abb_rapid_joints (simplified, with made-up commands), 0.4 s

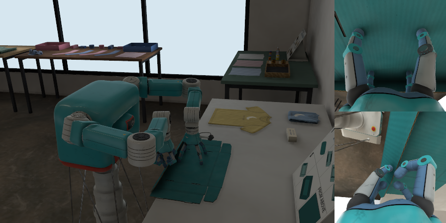R joints 86 39 -74 122 -94 88 -48, 339 -81 50, 3 0 -100, 85 -53 3, 8, tips 0 -2 124, 19 0 91, 0 20 91, -19 0 91. L joints 84 38 -78 104 -95 84 37, 420 87 12, 0 0 -100, 71 -71 0, 126, tips 0 73 123, 73 0 123, 0 -73 123, -73 0 123. Torso joints 346. Base. Camera 739 -1294 781, -28 89 -35, 96 28 -4
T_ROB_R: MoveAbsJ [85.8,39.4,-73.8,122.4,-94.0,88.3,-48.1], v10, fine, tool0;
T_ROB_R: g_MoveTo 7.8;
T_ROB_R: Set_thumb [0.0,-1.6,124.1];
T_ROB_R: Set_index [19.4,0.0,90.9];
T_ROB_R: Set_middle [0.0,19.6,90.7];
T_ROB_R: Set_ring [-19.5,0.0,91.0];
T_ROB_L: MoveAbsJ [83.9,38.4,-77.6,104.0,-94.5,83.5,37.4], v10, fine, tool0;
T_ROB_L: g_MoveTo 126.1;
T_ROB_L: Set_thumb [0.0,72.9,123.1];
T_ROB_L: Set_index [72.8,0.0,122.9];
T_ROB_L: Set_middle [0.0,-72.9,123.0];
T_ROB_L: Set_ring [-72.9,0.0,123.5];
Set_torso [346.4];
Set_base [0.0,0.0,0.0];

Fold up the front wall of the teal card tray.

T_ROB_R: MoveAbsJ [85.6,39.5,-74.1,121.5,-94.4,88.2,-48.9], v20, fine, tool0;
T_ROB_R: g_MoveTo 0.0;
T_ROB_R: Set_thumb [0.0,5.5,120.0];
T_ROB_R: Set_index [19.5,0.0,90.8];
T_ROB_R: Set_middle [0.0,19.8,90.6];
T_ROB_R: Set_ring [-19.5,0.0,91.6];
T_ROB_L: MoveAbsJ [82.5,38.0,-78.8,103.8,-96.0,82.3,36.8], v30, fine, tool0;
T_ROB_L: g_MoveTo 117.4;
T_ROB_L: Set_thumb [0.0,67.9,124.9];
T_ROB_L: Set_index [61.8,0.0,126.1];
T_ROB_L: Set_middle [0.0,-53.7,128.0];
T_ROB_L: Set_ring [-63.8,0.0,125.6];
Set_torso [345.4];
Set_base [-0.2,0.0,0.0];
